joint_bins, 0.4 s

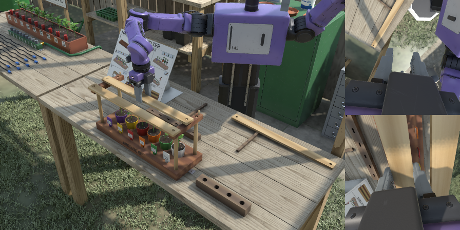R joints 121 68 63 89 -42 -112 0, 519 -425 248, 0 1 -100, 82 -58 0, 39. L joints 155 31 82 90 29 -149 30, 311 99 562, 0 0 -100, -99 17 0, 36. Torso joints 814. Base. Camera 1683 -158 1008, -81 -10 -58, -12 99 -1

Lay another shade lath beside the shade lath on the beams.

126 128 127 128 126 131 126 79 128 128 128 128 128 128 128 98 128 128 128 128
